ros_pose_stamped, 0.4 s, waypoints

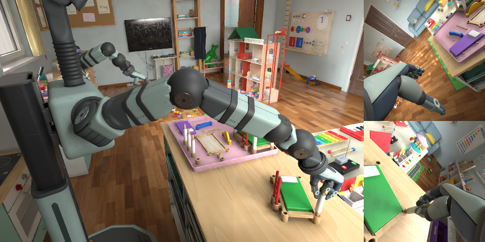R 558 -590 101, -1 -1 -100, 92 -40 -1, 5, tips 12 28 105, 20 42 104, 5 50 106, -8 36 47. L 396 347 204, -1 0 -100, -100 0 1, 81, tips 13 10 103, 18 -89 104, 3 -89 105, -11 -90 102. Base. Camera 10 -847 572, 42 81 -42, 87 -49 -6
right_pose: {position: {x: 0.5579, y: -0.5897, z: 0.1010}, orientation: {x: 0.836, y: 0.549, z: -0.009, w: 0.001}}
right_gripper: {position: 0.0051}
right_thumb: {thumb_x: 0.0121, thumb_y: 0.0285, thumb_z: 0.1045}
right_index: {index_x: 0.0199, index_y: 0.0420, index_z: 0.1043}
right_middle: {middle_x: 0.0046, middle_y: 0.0503, middle_z: 0.1055}
right_ring: {ring_x: -0.0085, ring_y: 0.0365, ring_z: 0.0467}
left_pose: {position: {x: 0.3959, y: 0.3472, z: 0.2041}, orientation: {x: 0.707, y: -0.707, z: -0.003, w: 0.002}}
left_gripper: {position: 0.0806}
left_thumb: {thumb_x: 0.0126, thumb_y: 0.0103, thumb_z: 0.1033}
left_index: {index_x: 0.0177, index_y: -0.0890, index_z: 0.1043}
left_middle: {middle_x: 0.0034, middle_y: -0.0895, middle_z: 0.1053}
left_ring: {ring_x: -0.0106, ring_y: -0.0901, ring_z: 0.1021}
base: {forward: 0.0000, left: 0.0000, turn_left: 0.000}

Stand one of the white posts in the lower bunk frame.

right_pose: {position: {x: 0.5584, y: -0.5894, z: 0.0902}, orientation: {x: 0.836, y: 0.549, z: -0.009, w: 0.001}}
right_gripper: {position: 0.0000}
right_thumb: {thumb_x: 0.0107, thumb_y: 0.0415, thumb_z: 0.1003}
right_index: {index_x: 0.0192, index_y: 0.0406, index_z: 0.1044}
right_middle: {middle_x: 0.0044, middle_y: 0.0391, middle_z: 0.1004}
right_ring: {ring_x: -0.0085, ring_y: 0.0365, ring_z: 0.0466}
left_pose: {position: {x: 0.3961, y: 0.3472, z: 0.2040}, orientation: {x: 0.707, y: -0.707, z: -0.003, w: 0.003}}
base: {forward: 0.0000, left: 0.0001, turn_left: 0.000}
